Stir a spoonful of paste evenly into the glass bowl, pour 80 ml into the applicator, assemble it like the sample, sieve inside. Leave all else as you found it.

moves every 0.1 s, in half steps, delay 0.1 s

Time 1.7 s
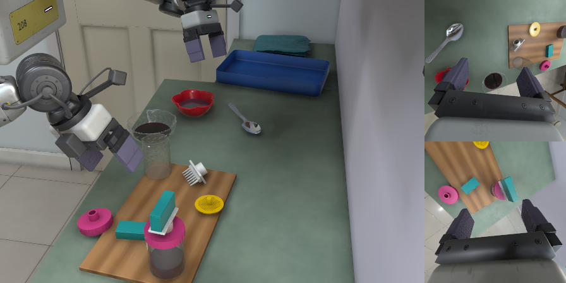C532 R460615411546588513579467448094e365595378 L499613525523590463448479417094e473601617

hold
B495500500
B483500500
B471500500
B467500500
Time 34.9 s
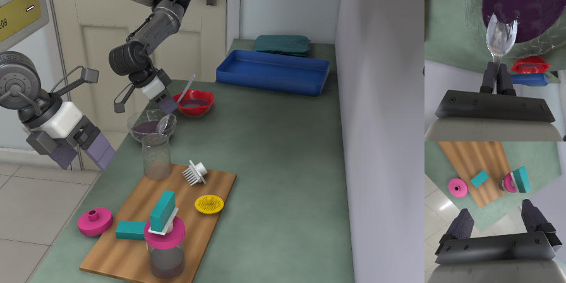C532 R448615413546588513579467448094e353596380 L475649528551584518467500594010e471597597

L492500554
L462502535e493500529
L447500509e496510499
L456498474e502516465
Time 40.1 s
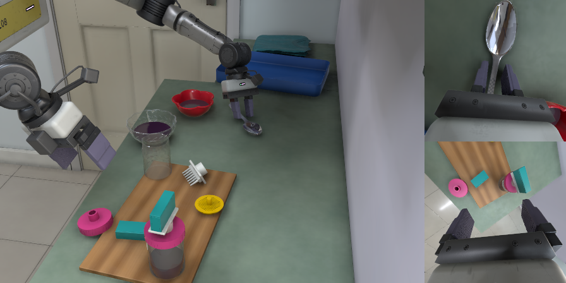C532 R449615413546588513579466449094e353595380 L523671555514590460406500467028e456608623

R582474462462486447460 L496456507500524500500
R585464459453484442460 L493464504499548502500
R583456460447482440460 L487472500501570504500
R575448466442482441466 L479478500502586507500
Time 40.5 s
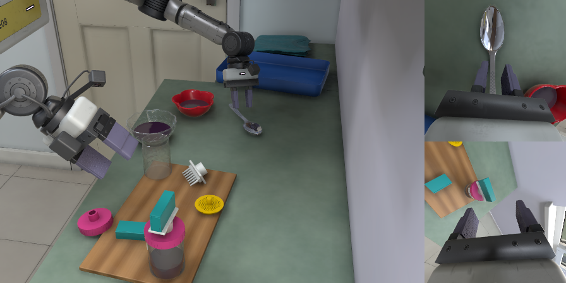C532 R465609406575566497563428471070e356601382 L522663556504590458401499489028e457605624

R566444476438482444500 L473480500503594505500
R559442484432482448500e515528513 L468482503503596505500e529478465
R549440496427482451500e517526513 L463482504505596504500
R543440504424482452500e518530516 L463482504505596504500
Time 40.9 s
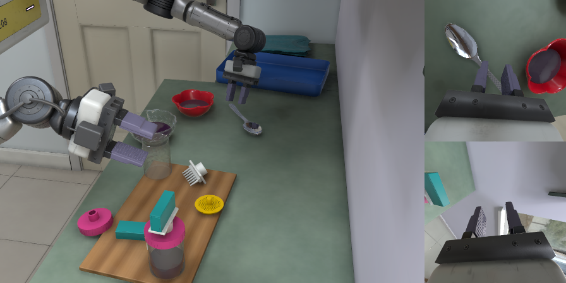C532 R478598401595530487532407516040e359607385 L516659556475591467415495552028e462601618

R534444519423484456500e519534520 L459482504506596502500
R527450529421484458500e521532521 L457482506506596502500
R521454540420486461500e521530521 L455482505506596500500
R519464549417486463500e523530521 L455484503506596500500
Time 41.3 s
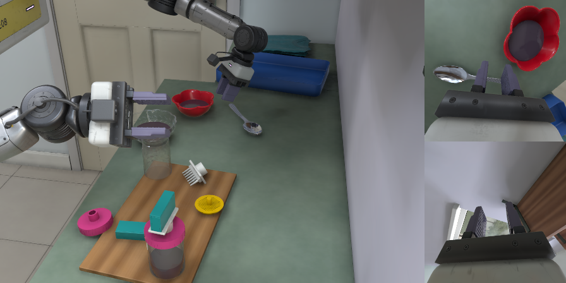C532 R485587405599493493499426567040e363613388 L508655557460591494467491594028e466597613

R514470558417488465500e525530522 L453484503507596498500
R511482568414488466500e523528521 L454484501505596497500
R509492576414488468500 L453484503505594497500
R507504581413488470500 L454484501503594497500
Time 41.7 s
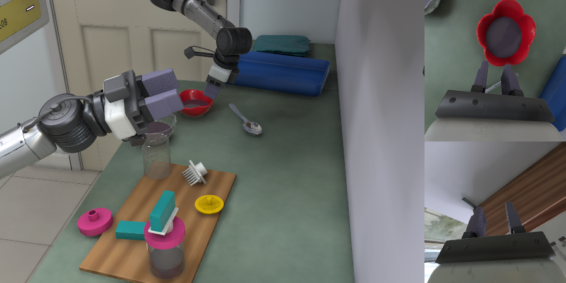C532 R488581418594470513480480596040e368619393 L498652557468592524533487593028e468593612

R506518583413488470500 L452488498504596495500
R504528585412488472500 L456488495502594494500
R506540585412488474500 L454490493502594494500e502478513
R507550581412486474500 L457488491500594494500e502476515
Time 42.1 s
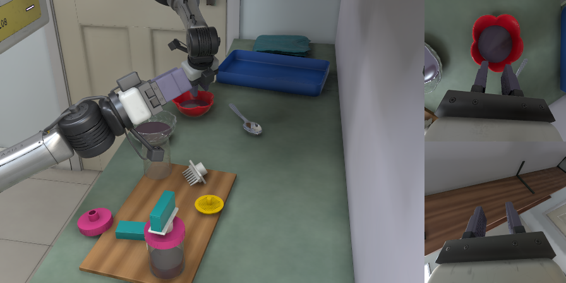C532 R489586435585468542474544586040e373622396 L489649557494592539584483552028e468590615

R506562577411486476500 L457490491499596496500e500474521
R505570573413486478500 L459492490499594496500e498478520
R508578565413484478500 L460494488497594495500e496478522
R510584557414482481500e538468484 L461496484495594494500
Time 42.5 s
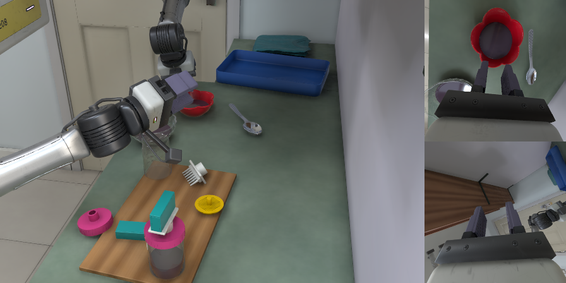C532 R490599451576488564480589540040e379620395 L480647555524592532597479487028e468585618

R510590549413482482500e541462483 L463496485495594496500
R509592538413482484500e543458483 L463498485497594497500
R509594526414482487500 L465500483494594498500
R510594516416482489500 L468502482494596500500
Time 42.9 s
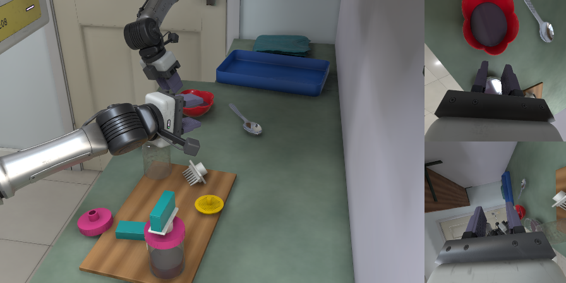C532 R493617461567522571492597478040e387613392 L472647552541591507567475430028e466580624

R511590505414480493500 L472504483494596500500
R512586495416480496500 L474506484494596500500
R513580483417480498500 L477508485493594502500e486460533
R511574476416480500500 L481510486495592503500
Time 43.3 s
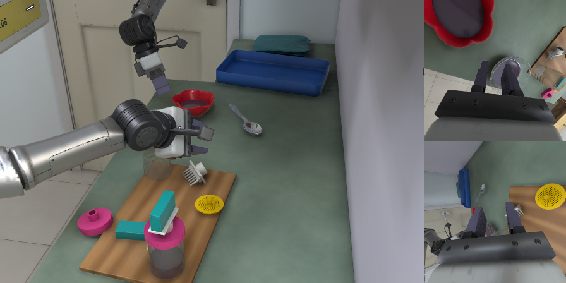C532 R495636461560557556503568427040e396608392 L466648548534591476509472404028e462576633

R510562467417480504500 L488508490495580503500
R507552462421482508500 L494508492495562503500e495482509
R505538462433486509500 L497504495498536501500e494500507
R503526470448490507500
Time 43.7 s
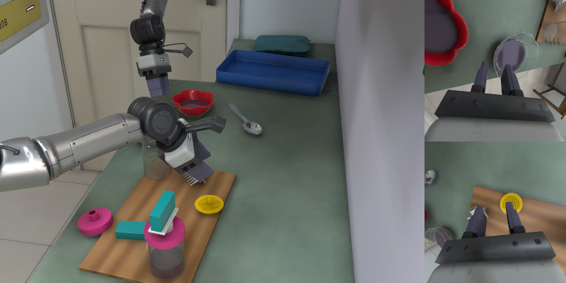C532 R497648454552582522514518403040e405606396 L464650546516590460461468413028e461568636

R501512482470496503500
hold
hold
hold
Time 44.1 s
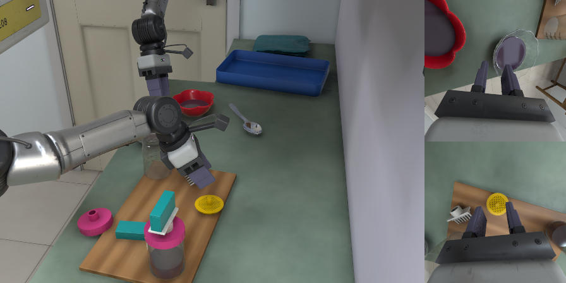C532 R497650451550586508516500401040e410605397 L464649546515590460459468414028e461569636

R504520499 L503518490
R511540499499498502500 L508534481
R513552500 L507546477
R514548502 L507546477
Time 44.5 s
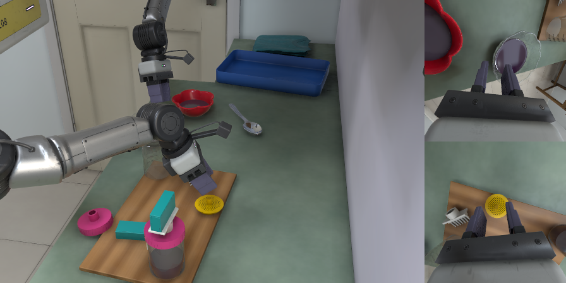C532 R498656451549587508517500401040e410606399 L465654544515590460459468414028e462572634

R511544503 L506540481
R510536503502500501483 L507532485500500500492
R508526500 L505524489
R506518500 L504518493
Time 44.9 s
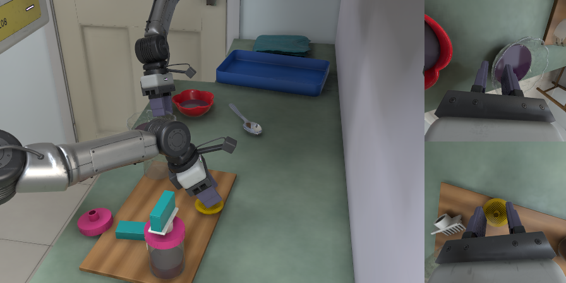C532 R501664451548587509517501401040e411610402 L466662540515590460459469414028e465578629

hold
hold
hold
R500500500500500500477 L500500500500500500480
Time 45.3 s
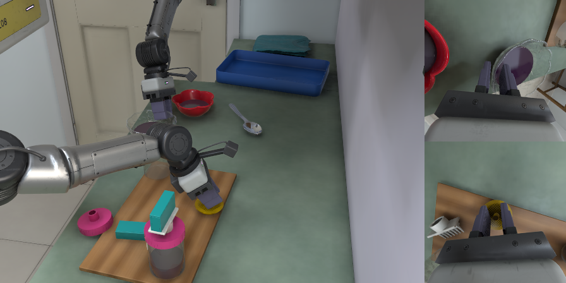C532 R501666451548587509517501401023e412611403 L466664539515590460459468414020e465579627

hold
hold
hold
hold
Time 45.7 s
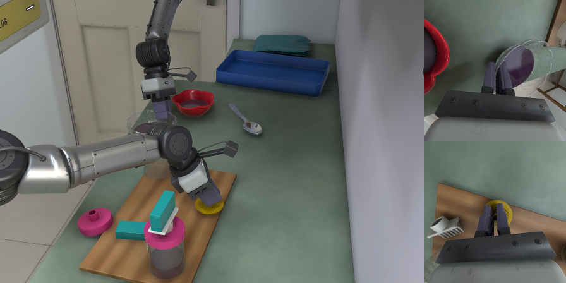C532 R501666451548587509517501401010e412611403 L466664539515590460459469414007e465579627

hold
R500484500 L500480500
R498462501e502480486 L501460498500498500500
R486434504501488498500e498464472 L505438489502490499500
